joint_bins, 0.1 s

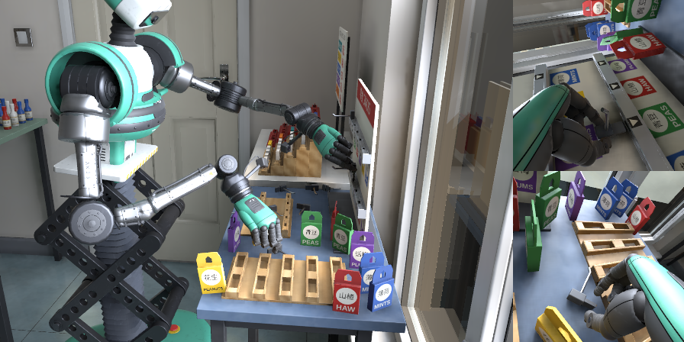R joints 5 23 -26 121 -13 -89 76, 443 -179 22, 13 14 -98, 74 -67 0, 12, tips 15 28 124, 15 66 126, 6 43 74, -10 40 66, -21 39 60. L joints 63 37 -67 92 51 -29 -54, 651 48 161, 84 1 -55, -1 100 0, 7, tips 15 -32 124, 15 -61 125, 7 -46 63, -10 -42 56, -22 -42 51. Torso joints 255. Base. Camera 528 -1213 583, -11 94 -33, 99 11 0

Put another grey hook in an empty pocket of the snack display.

128 128 128 126 127 129 129 32 128 128 128 128 128 128 128 128 128 128 128 128 128 128 128 128 128 128 128 128 128 128 0 128 128 128 128 128 128 128 128 128 128 128 128 128 128 128 128 128 128 128
